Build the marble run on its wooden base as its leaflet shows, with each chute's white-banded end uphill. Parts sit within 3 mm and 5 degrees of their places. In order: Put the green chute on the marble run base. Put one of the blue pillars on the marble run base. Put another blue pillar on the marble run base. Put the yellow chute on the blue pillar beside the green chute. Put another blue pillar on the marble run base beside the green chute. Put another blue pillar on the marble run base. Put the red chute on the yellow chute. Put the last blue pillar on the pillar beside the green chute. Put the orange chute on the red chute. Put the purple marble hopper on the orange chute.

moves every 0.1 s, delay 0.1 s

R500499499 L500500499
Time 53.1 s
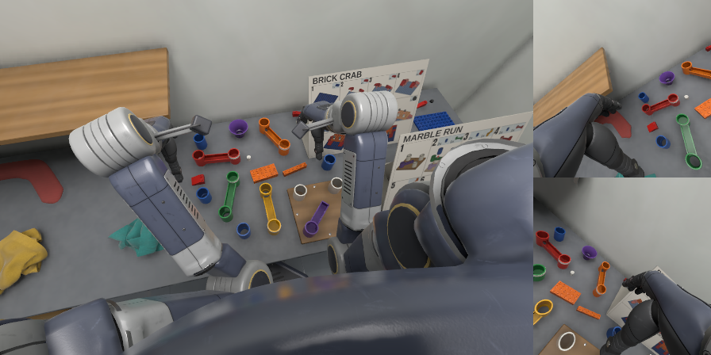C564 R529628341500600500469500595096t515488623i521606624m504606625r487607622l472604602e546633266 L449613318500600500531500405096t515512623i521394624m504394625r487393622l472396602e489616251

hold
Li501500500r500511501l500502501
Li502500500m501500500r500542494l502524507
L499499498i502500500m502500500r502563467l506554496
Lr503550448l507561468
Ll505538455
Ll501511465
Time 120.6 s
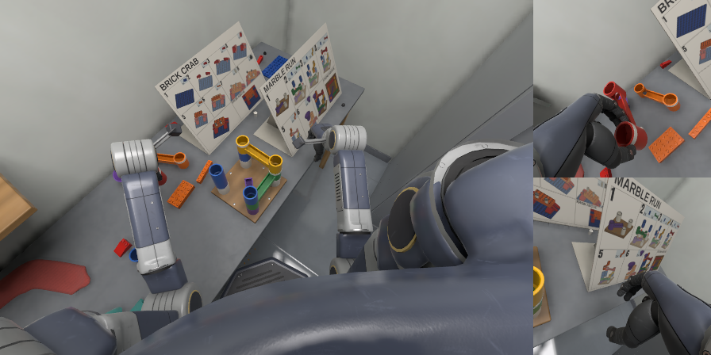C564 R540663355500600500492500600053t515513625i524580626m506580626r490540566l478540559e546633254 L421646326500600500575500434036t516481624i523430625m507429625r490457556l478458550e456631241

L526487504500527500500
L526487504500527499500
L526488504500527499500
L526489504500527500500
L527490504500527500500
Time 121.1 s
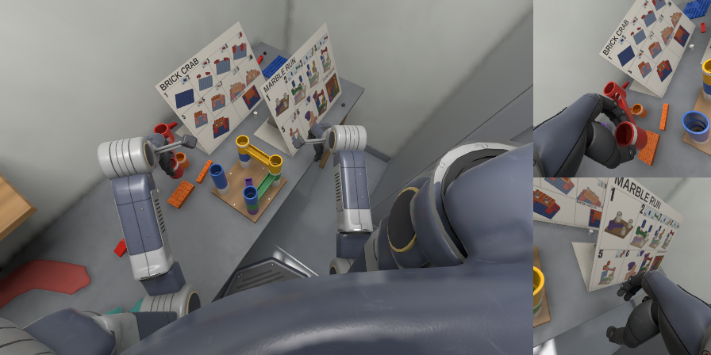C564 R540663355500600500492500600053t515513625i524580626m506580626r490540566l478540559e546633254 L436639328500600500532500405036t516481624i523430625m507429625r490457556l478458550e456632240

L527490504500528500500e506497510
L527491504501528499500e507496512
L528493504500527499500
L528495504500527500500
L528496504500527500500
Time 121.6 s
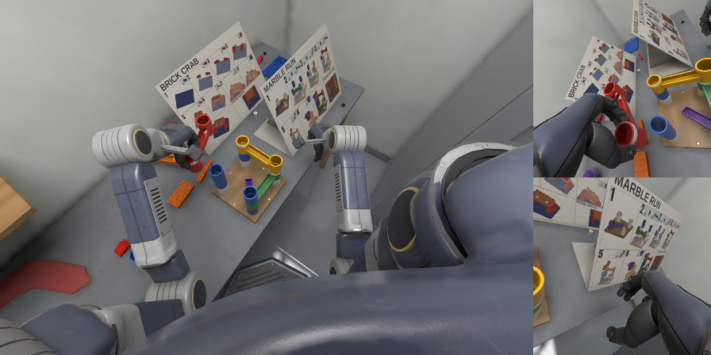C564 R540663355500600500492500600053t515513625i524580626m506580626r490540566l478540559e546633254 L451635331500600500480500402036t516481624i523430625m507429625r490457556l478458550e458630246

L525500503500525500500
L521505503500521499500
L513509501501515499500
R499499499 L505510499501509500500
L500506499500504500500
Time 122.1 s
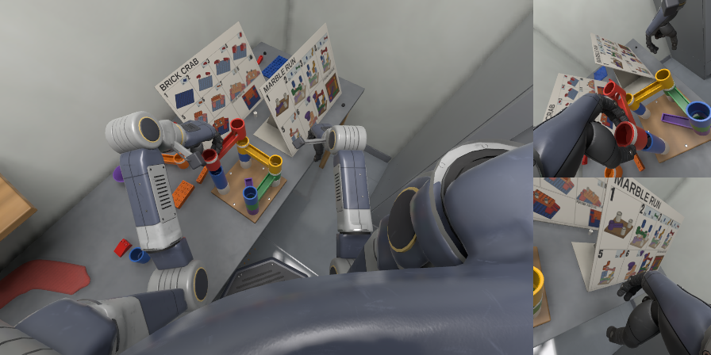C564 R540663354500600500492500600053t515513625i524580626m506580626r490540566l478540559e546633254 L462637333500600500444500417036t516481624i523430625m507429625r490457556l478458550e458628251

L499501499
R500499499
hold
L500500499501500500500
L501505499503501501500
L502509499504501502500
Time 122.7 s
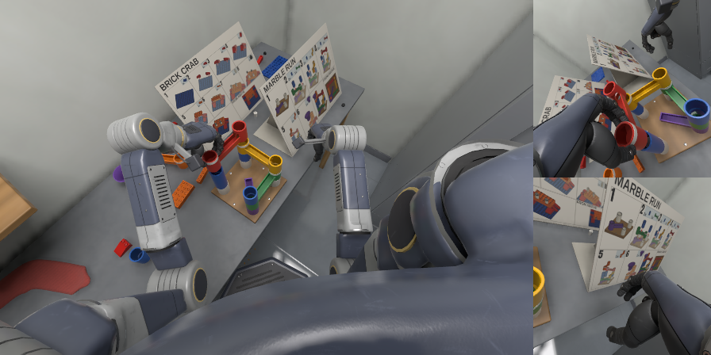C564 R540663355500600500492500600053t515513625i524580626m506580626r490540566l478540559e546633254 L462638333500600500443500418036t516481624i523430625m507429625r490457556l478458550e458629251

L501507499503501502500
L500505499
L500505499
L500505499
L500505499
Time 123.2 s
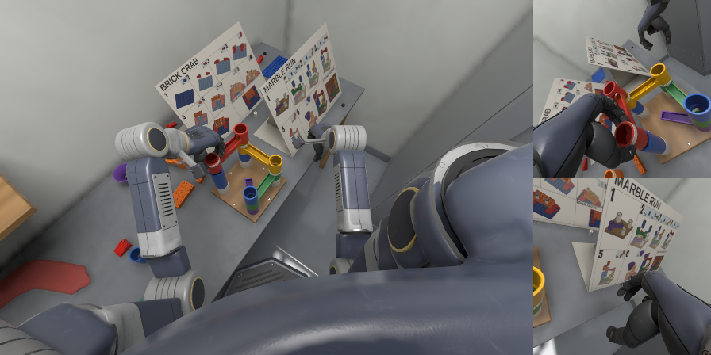C564 R540663355500600500492500600053t515513625i524580626m506580626r490540566l478540559e546633254 L463642333497600504441502419036t516481624i523430625m507429625r490457556l478458550e457630247

L500505499
L500504499
L500504499
hold
hold
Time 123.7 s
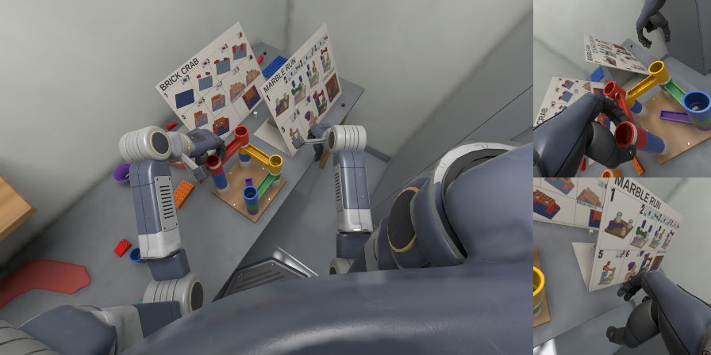C564 R540663355500600500492500600053t515513625i524580626m506580626r490540566l478540559e546633254 L463645333497600504441502419036t516481624i523430625m507429625r490457556l478458550e456630245

Lt500491498i500504499m500505498
L500499499t500497500i500501500m500502500
Lt500501500i500499500m500499500
L500496499t500502500i500498500m500498500
L499484499t500503500i500497500m500496500
L496473496500497500500t500504500i500496500m500496500
L482476481500490500500t500510500i500487500m500487500r500502504l501502502
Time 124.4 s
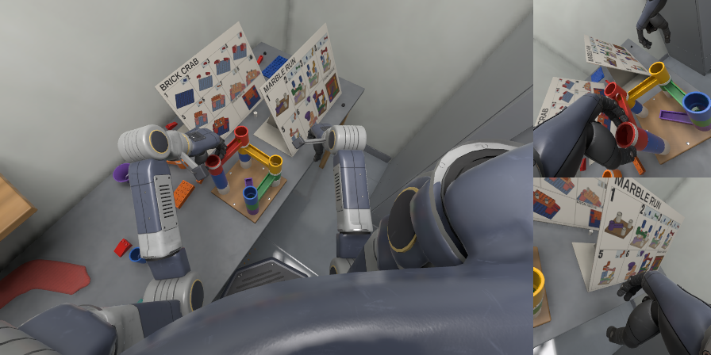C564 R540663355500600500492500600053t515513625i524580626m506580626r490540566l478540559e546633254 L463642333497600504441502419041t515483624i524428625m507427625r490457556l478458550e457630247

L466485465500483499500i500488500r500501504l500502505
L457497457499479499500t500506500i500491500r500502507l500501504
L454507455499479499500l500501506
L454513455499479499500r500500503
L456516456499479500500r500500502l501500504
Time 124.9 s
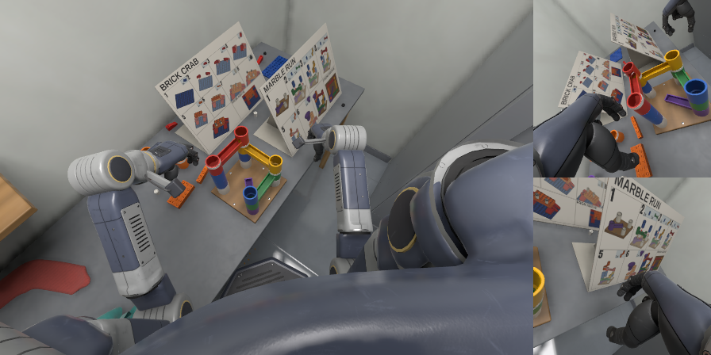C564 R540663355500600500492500600053t515513625i524580626m506580626r490540566l478540559e546633254 L445637316498600503469502405064t515493624i524414625m507414625r490459563l478461556e451633233

L457519457499478500500t500499500r500500502
L457521458499478500500e486486437
L458524459499479499500r500500502
L460527459500479499500
L462533461500479500500
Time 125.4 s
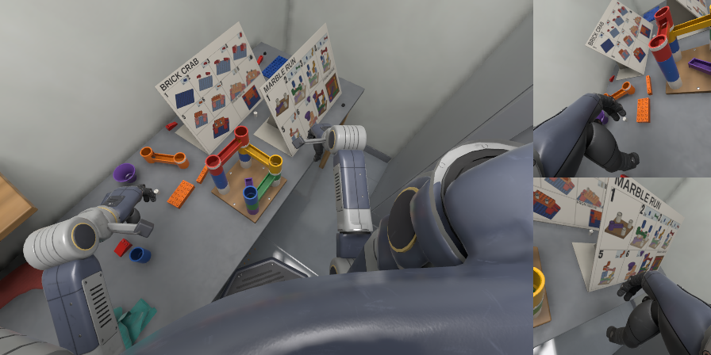C564 R540663355500600500492500600053t515513625i524580626m506580626r490540566l478540559e546633255 L421648293499600500509501400063t515493624i524414625m507414625r490459565l479461560e444627200

L465538465500479500500
L473542472500480499500
L481542480500483500500
L489535489499488500500
L496524495500492500500
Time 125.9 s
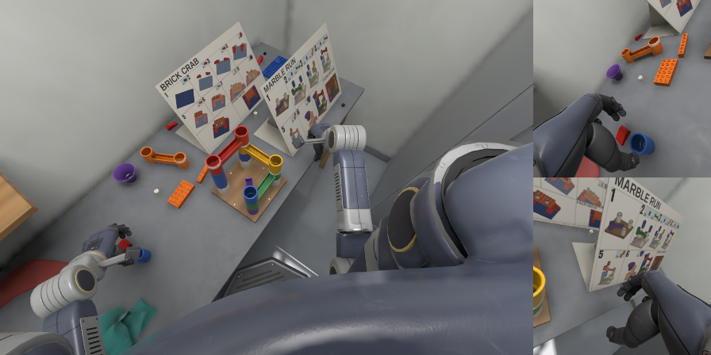C564 R540663355500600500492500600053t515513625i524580626m506580626r490540566l478540559e546633255 L404669277500600500546500411063t515493624i524414625m507414625r490459566l479461560e451618184

L500512499
hold
hold
L500499499
L500501499t500496500i500505500m500504500
L500507499t500495500m500505500
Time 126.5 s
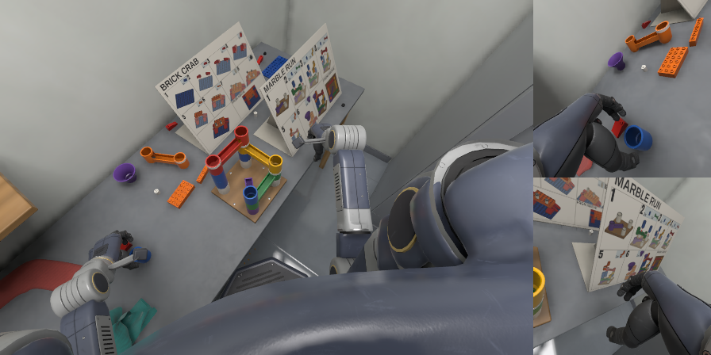C564 R540663355500600500492500600053t515513625i524580626m506580626r490540566l478540559e546633255 L403676275500600500552500414063t515493624i524414625m507414625r490459566l479461560e453618184

L500513500i500505500m500505500
L500517500t500496500i500505500m500505500
L501519499t500496500i500505500m500505500
L501516499t500496500i500505500m500505500
L500511499t500496500i500505500m500505500
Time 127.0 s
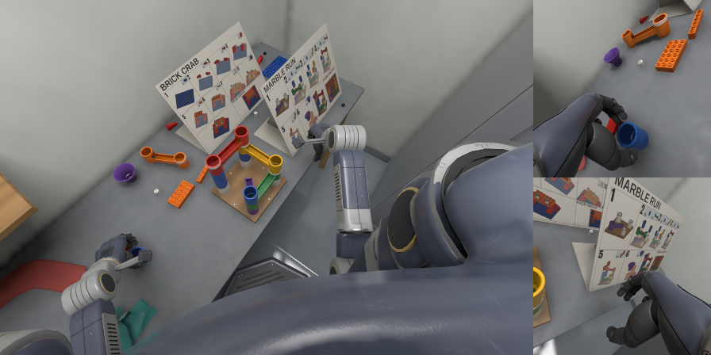C564 R540663355500600500492500600053t515513625i524580626m506580626r490540566l478540559e546633255 L403683275500600500552500414049t515486625i524422625m507422625r490459566l479461560e453619185

L500505499t500496500i500505500m500505500
Lt500496500i500505500m500505500
Lt500496500i500505500m500505500
Lt499500500i499500500m500505500
Lt500496499i500501499m500501499r500500499
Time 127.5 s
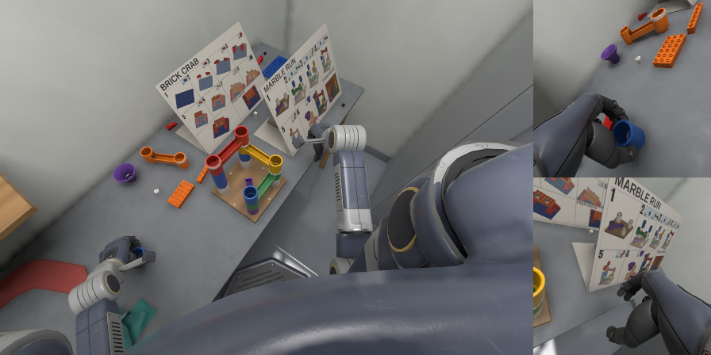C564 R540663355500600500492500600053t515513625i524580626m506580626r490540566l478540559e546633255 L403686275500600500552500414038t515482625i524429626m506429626r490459566l479461560e453619186

L500498500t500491498i499503499m500502498r500500498l500500498
L501487500500501500500t501488498i500505499m500503498r500500497
L503473501500503500500t501492499i500504500r500500497l501500497
L512460504500507500500r500500497
L523452509500511500500t501492499i499505499r500500497l501500498
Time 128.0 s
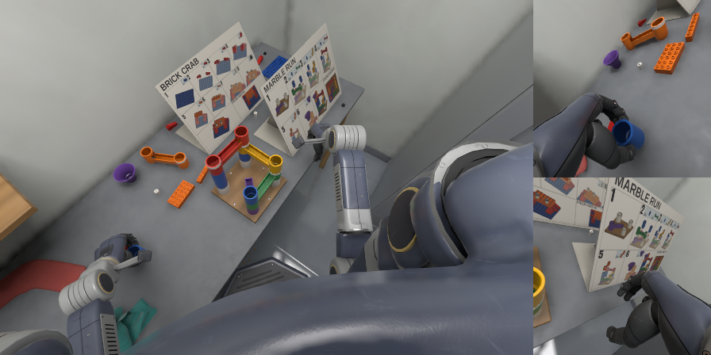C564 R540663355500600500492500600053t515513625i524580626m506580626r490540566l478540559e546633255 L404678276500600500549500413037t515481624i524429625m507429625r490459563l479460557e453619185

L534453514500512500500m500505499r500500497l500500498
L542459518500512500500t501490499r500500497l500500498e489503503
L546466521499512500500t501488498i499506499l500500498e487507509
L549470522500513500500r500499497l500499498e488511516
L550473522500513499500l500499498e489514523
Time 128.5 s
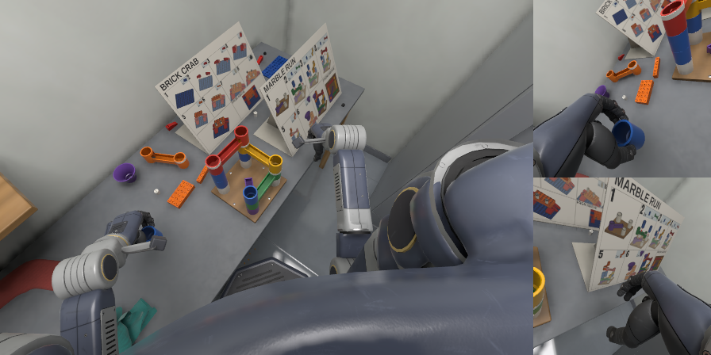C564 R540662355500600500492500600053t515513625i524580626m506580626r490540566l478540559e546633255 L425656286499600500528500404036t516481624i524429625m507429625r490460559l479460554e448619185

L551476522500512499500m500505499l500499498e489518530
L553479523500512500500r499499498e490519537
L554481524500512500500
L554482524500512499500
L554484524500513499500
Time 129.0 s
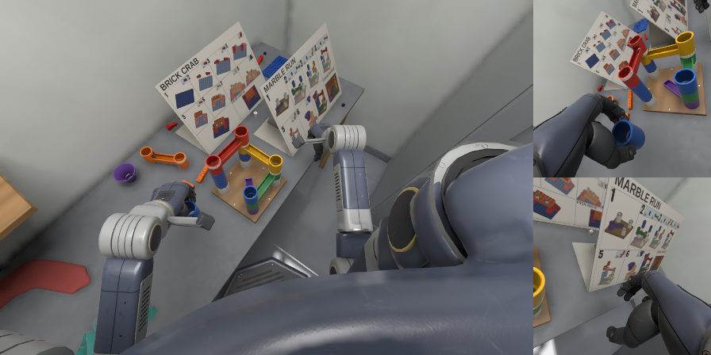C564 R540662355500600500492500600053t515513625i524580626m506580626r490540566l478540559e546633255 L454643299500600500505500400036t516480624i524429625m507429625r490458556l478459551e443628203

L555487524500513500500
L555490523500512500500
L550494522500511499500
L543500519500510499500
L529507512501507500500
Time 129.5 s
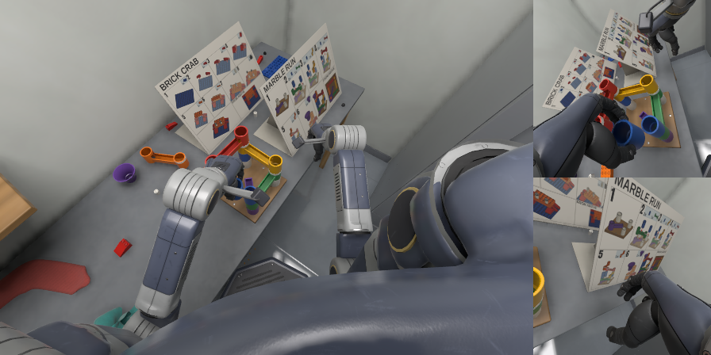C564 R540662355500600500492500600053t515513625i524580626m506580626r490540566l478540559e546633254 L482638312500600499482499402036t516480624i524429625m507429625r490458556l478459551e447633230

L515512505501504499500
L505509501501502499500
hold
hold
hold
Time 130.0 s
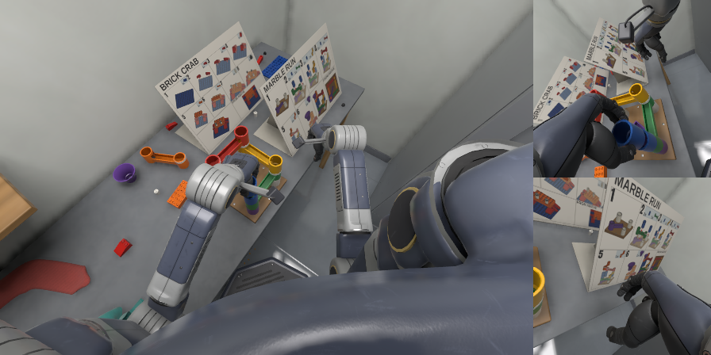C564 R540662355500600500492500600053t515513625i524580626m506580626r490540566l478540559e546633255 L489642314500600500476500403036t516480624i524429625m507429625r490458556l478459551e448633233

L499501499501500498500
L499503499501500497500
L499505499501500498500
L500506499
L500507499
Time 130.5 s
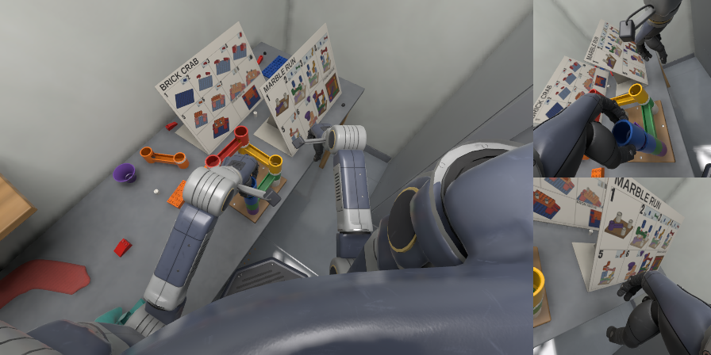C564 R540662355500600500492500600053t515513625i524580626m506580626r490540566l478540559e546633254 L489644315503600501476502403036t516480624i524429625m507429625r490458556l478459551e447633231

L500507499
L500506499
L500504499
hold
hold
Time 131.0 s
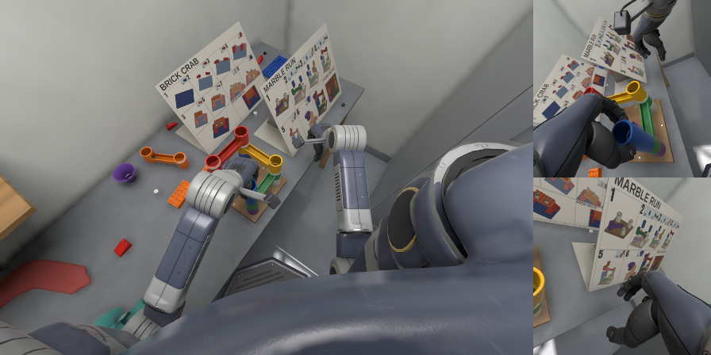C564 R540662355500600500492500600053t515513625i524580626m506580626r490540566l478540559e546633254 L489647315503600501476502403036t516480624i524429625m507429625r490458556l478459551e446633229

hold
Lt500495499i500503499m500503499r500499500
L500499499t499500500i500501500m500501500r500500499
L500498499t500501500i500498500m500498500r500501500
L500495499t500502500i500497500m500497500r500501500
L499485499t500503500i500496500m500496500
L496475501t500506500i500493500m500492500r500500502l500501502
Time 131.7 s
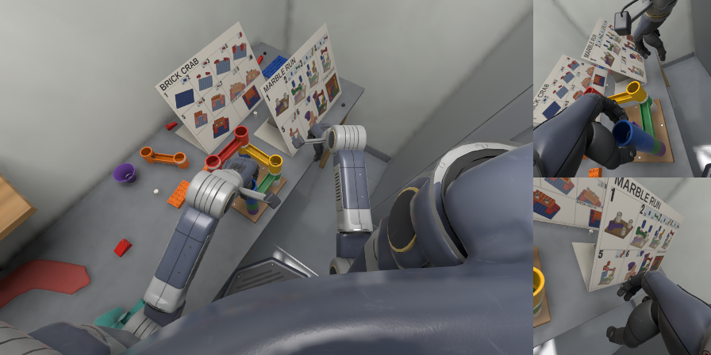C564 R540662355500600500492500600053t515513625i524580626m506580626r490540566l478540559e546633254 L489646315503600501476502403040t515482624i524427625m507427626r490459556l478459551e447633229

L480472511t500504500r500501504
L463475521t500502500r500501507l500501505
L452483527499499500500l500501503
L448491529
L447496529r500500502l501500502
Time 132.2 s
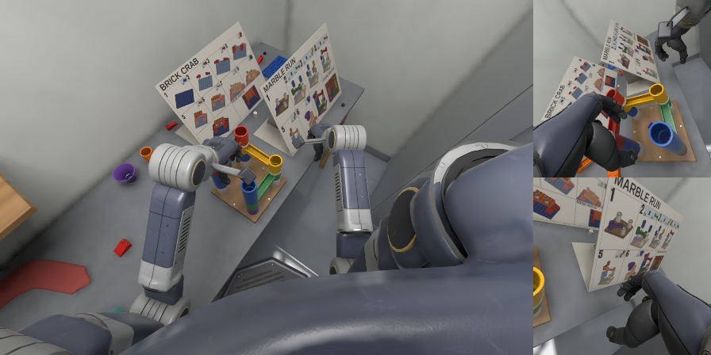C564 R539663355500600500492500600053t515513625i524580626m506580626r490540566l478540559e546633255 L475634323503600501477502403052t515487624i524420625m507420626r490460563l478461556e449632240

L447499529500499501500r500500502l501499503
L447502529r500500502l501500502
L448505529l500500502
L448509529501499501500
L449512529e492490524
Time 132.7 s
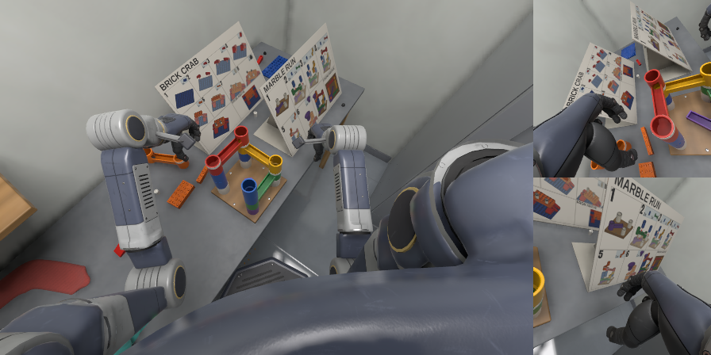C564 R540662355500600500492500600053t515513625i524580626m506580626r490540566l478540559e546633254 L446634339502600500478501402052t515487624i524420625m507419626r490460566l479461559e447629254

L450517528500499501500
L452521527
L455528525
L459535523501499501500
L466544519
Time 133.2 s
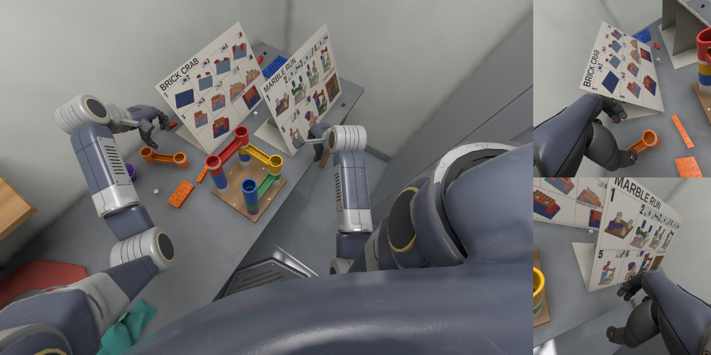C564 R540662354500600500492500600053t515513625i524580626m506580626r490540566l478540559e546633254 L419645355501600500479500402052t515487624i524420625m507419626r490460566l479461559e440622266

L473550514501499501500
L483550509
L491547505500499501500
L497536502
L500524499501499501500
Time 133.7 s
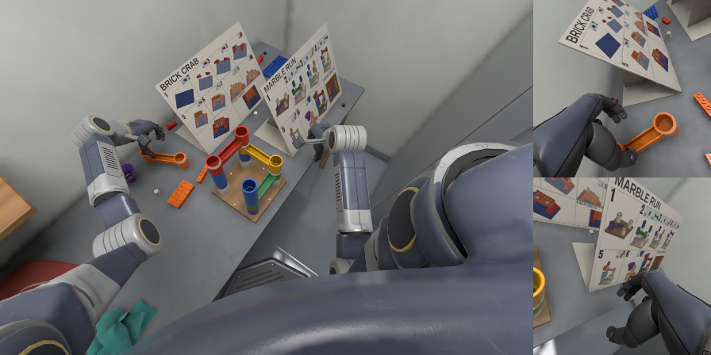C564 R540662354500600500492500600053t515513625i524580626m506580626r490540566l478540559e546633254 L405671363501600499480500402052t515487624i524420625m507419626r490460566l479461559e434618270

L501512499
hold
L501500499
hold
L500501499t500495500i500504500m500505500
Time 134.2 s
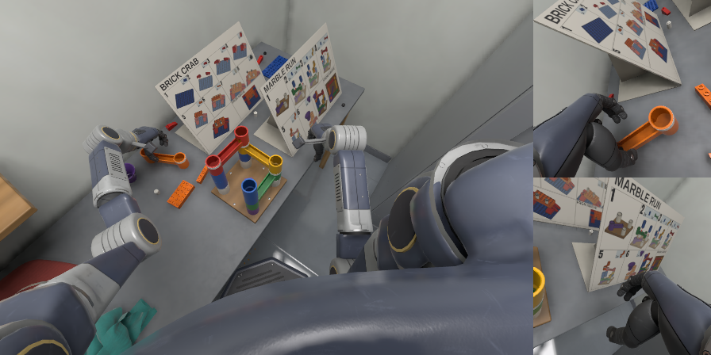C564 R540662354500600500492500600053t515513625i524580626m506580626r490540566l478540559e546633254 L405678363500600500481500402052t515487624i524420625m507419626r490460566l479461559e434619270

L500507499i500505500
L500514499t500495500i500505500m500505500
L501519499t500496500i500505500m500506500
L500519499t500496500i500505500m500505500
L500516499t500496500i500505500m500506500
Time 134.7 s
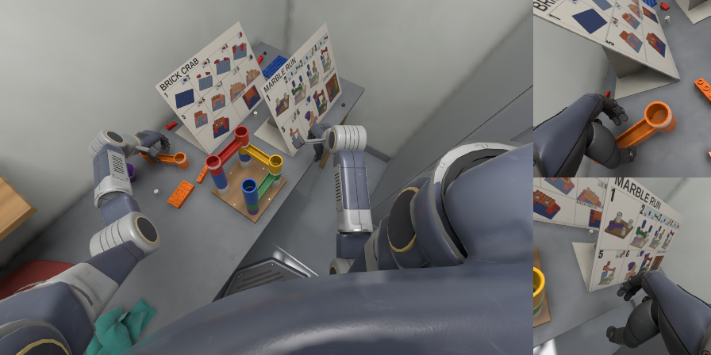C564 R540662354500600500492500600053t515513625i524580626m506580626r490540566l478540559e546633254 L405684363500600500481500402040t515482624i524426625m507426626r490460566l479461559e433618271

L500512499t500496500i500505500m500506500
L501506499t500496500i500505500m500506500
Lt500496500i500505500m500506500
Lt500496500i500505500m500506500
Lt499500500i500505500m500501500
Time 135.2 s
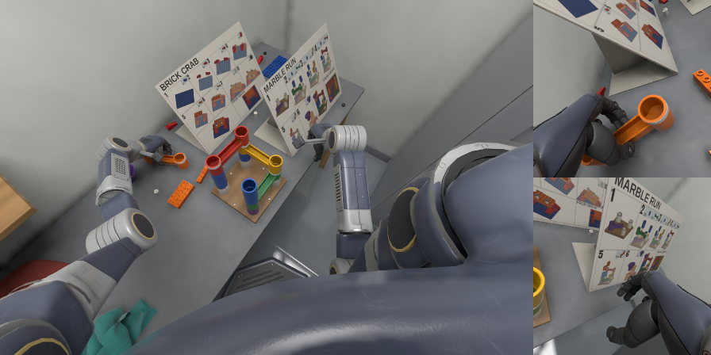C564 R540662354500600500492500600053t515513625i524580626m506580626r490540566l478540559e546633254 L405689363500600500481500402027t515476624i524434625m507435626r490460566l479461559e432617272

Lt500497500i500501500m500502499
L500497499t500492498i499502499m499504498r500500499l500500499
L500487498500501500500t501487497i499503498m499506497r500500497l500500497
L502474496500502500500t501487497i499505499l501500497
L506463486500503500500i499506498r500500497
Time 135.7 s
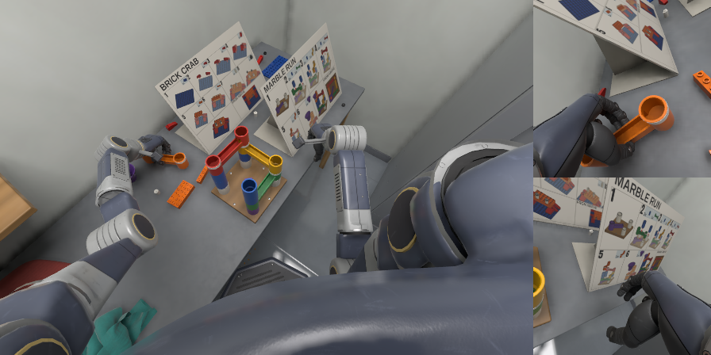C564 R540662354500600500492500600053t515513625i524580626m506580626r490540566l478540559e546633254 L405687363500600500481500402024t515475624i524436625m506437625r490460565l478461558e432617271

L510456476500505500500m500506498r500500497l501499498
L514456466500506500500l501500498
L519460460499506500500r500500497l500500498
L523465456499506500500l500500498
L525467456499506499500r500499497l500500498
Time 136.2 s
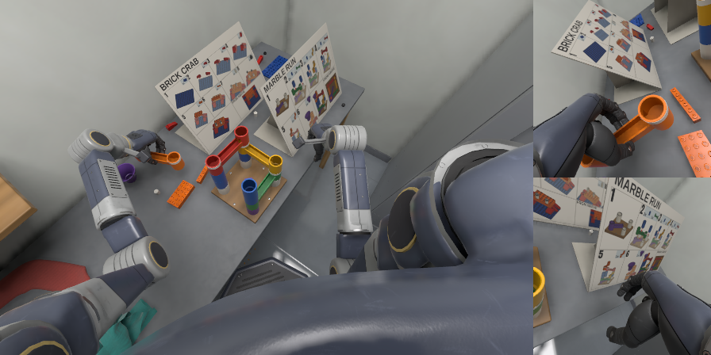C564 R540662354500600500492500600053t515513625i524580626m506580626r490540566l478540559e546633254 L411665349499600501472500404023t515475624i524436625m506437625r490460560l479460555e439626259

L528469456499506499500
L530471456499506499500t500488497i499505499l500499498
L533472458499506500500
L537473461499506500500r500499499
L541473465499507499500
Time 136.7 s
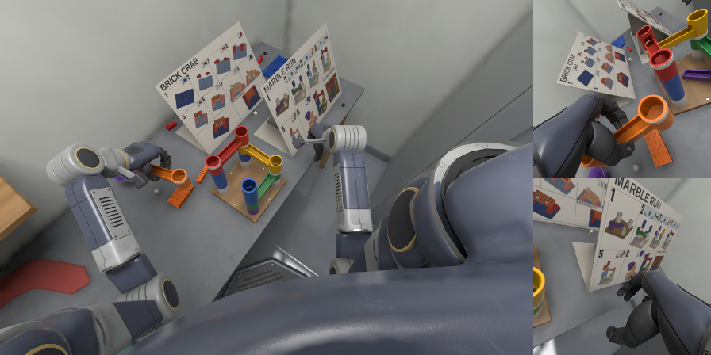C564 R540662355500600500492500600053t515513625i524580626m506580626r490540566l478540559e546633254 L427649326499600500462500408023t515475624i523436625m506437625r490459557l478459552e445632242

L544473470500507499500
L549474478500506499500r499499499l500499499
L552476487499506499500
L554479500499506500500
L553482512500506500500
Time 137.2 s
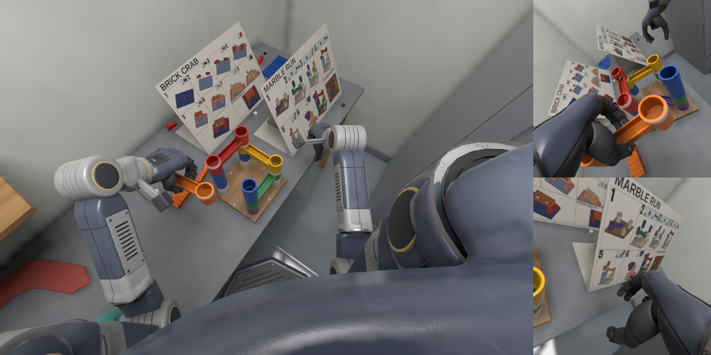C564 R540662355500600500492500600053t515513625i524580626m506580626r490540566l478540559e546633255 L452634312500600500451500413023t515475624i523436625m506437625r490458556l478458551e447633234

L547489521500506499500
L538496526500505499500
L524504520500503500500
L512510511500502500500
L504508504
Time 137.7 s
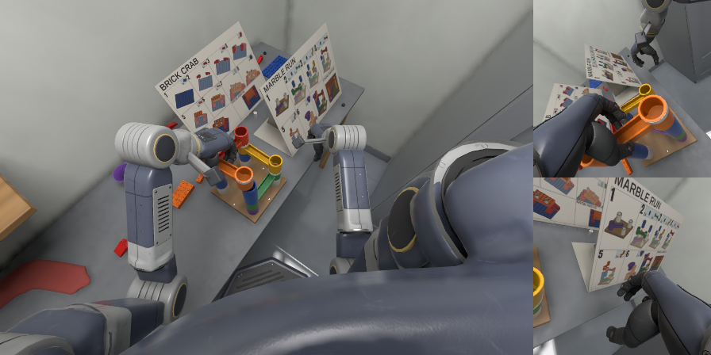C564 R540663355500600500492500600053t515513625i524580626m506580626r490540566l478540559e546633254 L474630322499600500443499418023t515475624i523436625m506436625r490458556l478458551e448631247

hold
hold
hold
L500502500500501498500
L500503501500503496500
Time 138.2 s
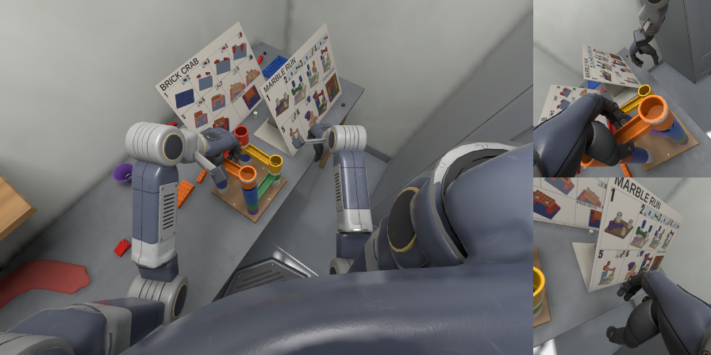C564 R540662355500600500492500600053t515513625i524580626m506580626r490540566l478540559e546633254 L476632324500600500442500418023t515475624i523436625m506436625r490458556l478458551e448631247

L500504500
L500504499
L500504499
L500505499
L500505499
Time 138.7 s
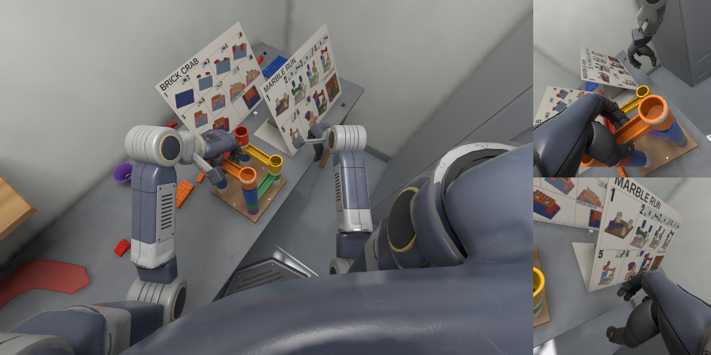C564 R540662355500600500492500600053t515513625i524580626m506580626r490540566l478540559e546633254 L476635324503600499440501420023t515475624i523436625m506436625r490458556l478458551e448631245

L500505499
L500505499
L500504499
L500502498
hold
